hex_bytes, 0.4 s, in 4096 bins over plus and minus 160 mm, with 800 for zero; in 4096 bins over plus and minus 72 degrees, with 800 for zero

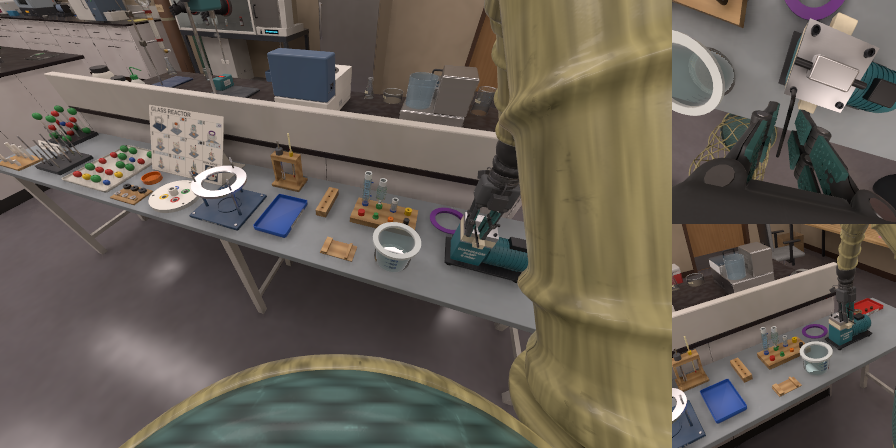R 385 484 455, -2 100 -8, 95 0 -31, 24. Base. Head 0 46. Camera 692, 0 72 70, 100 0 0

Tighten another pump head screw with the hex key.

7F37FC76D7FC8237A1C91800800800800800
